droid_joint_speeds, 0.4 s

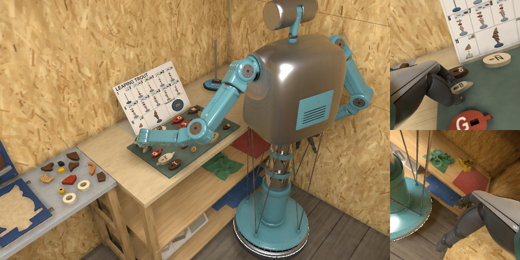R joints -31 28 -18 79 43 -19 -23, 100 -281 638, -28 3 -96, 91 34 -25, 96, tips 15 -12 123, 21 106 124, 4 106 125. L joints -23 46 34 67 90 -45 -21, 294 637 874, 21 -34 -92, -85 -52 0, 16, tips 15 -25 125, 16 -68 125, 6 -44 75. Torso joints 422. Base. Camera -992 897 1950, 73 -31 -61, -42 -91 -5

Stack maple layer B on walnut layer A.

[0.00, 0.00, 0.00, 0.00, -0.01, -0.01, 0.00, 0.00, 0.000, 0.000, 0.000, 0.000, 0.000, 0.000, 0.000, 0.000, 0.000, 0.04, 0.00, -0.02, -0.05, 0.01, 0.00, -0.04, 0.84, 0.001, -0.001, -0.002, 0.000, 0.000, 0.000, 0.000, 0.000, 0.000, 0.000, 0.000, 0.000, 0.000]
